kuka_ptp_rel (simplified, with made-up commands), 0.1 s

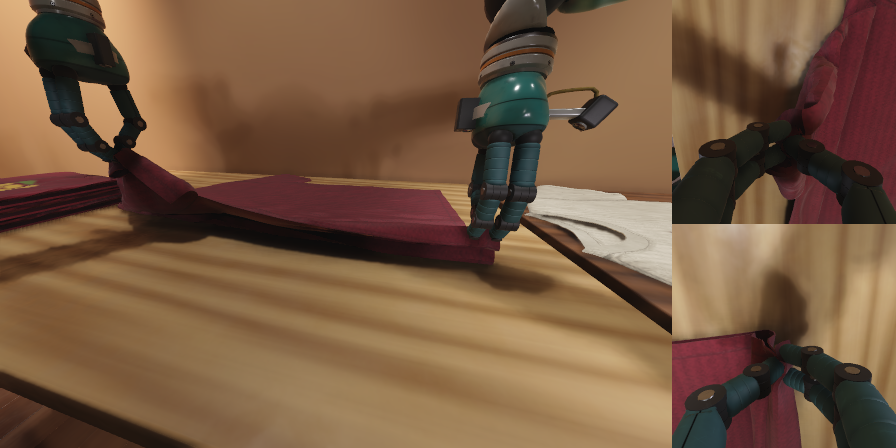R joints 111 51 -79 99 -75 88 72, 457 -79 56, -21 0 -98, -98 1 21, 0, tips 0 -8 145, 12 4 147, -12 6 147. L joints 132 106 -105 110 -75 86 28, 429 421 129, -3 1 -100, 100 0 -3, 0, tips 0 8 145, 12 -2 146, -12 -5 146. Torso joints 390. Base. Head 15 22. Camera 186 24 152, 90 24 -37, 26 -97 0

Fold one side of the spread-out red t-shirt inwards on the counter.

R: PTP_REL {A1 0.02, A2 0.14, A3 -0.21, A4 0.96, A5 -0.71, A6 -0.33, A7 0.74}
R: GRIP(0.3)
L: PTP_REL {A1 -0.66, A2 0.84, A3 -0.27, A4 1.15, A5 -0.57, A6 -0.83, A7 0.14}
